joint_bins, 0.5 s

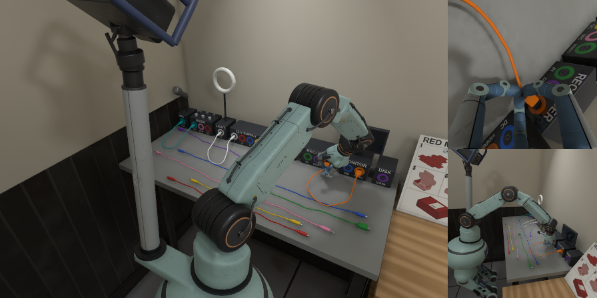R joints 20 45 79 41 52 -68, 595 -105 41, 22 42 -88, 89 28 36, 2, tips 0 -11 131, 8 4 135, -7 -2 132. Torso joints 269. Base. Camera -437 -279 786, 70 46 -54, 52 -85 -4

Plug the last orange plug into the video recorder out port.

127 131 122 127 130 131 0 128 130 127 126 127 126 129 128 126 128 128 128 128
